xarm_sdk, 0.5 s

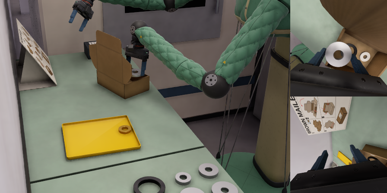R 956 -336 281, 45 57 -68, -60 -37 -71, 71. L 683 -44 122, 12 12 -99, 71 -70 0, 79. Base. Camera 929 1638 875, -15 -87 -47, -99 17 1
right.set_servo_cartesian([956.3, -336.2, 281.0, -134.0, 10.4, -48.1])
right.set_gripper_position(551)
left.set_servo_cartesian([683.3, -43.6, 121.8, -179.8, -9.8, 45.3])
left.set_gripper_position(608)
base.move(0.0, 0.0, 0.0)

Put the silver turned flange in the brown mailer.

right.set_servo_cartesian([956.2, -336.5, 280.9, -134.1, 10.4, -48.1])
left.set_servo_cartesian([717.3, -95.6, 108.9, -180.2, -9.8, 45.3])
left.set_gripper_position(538)
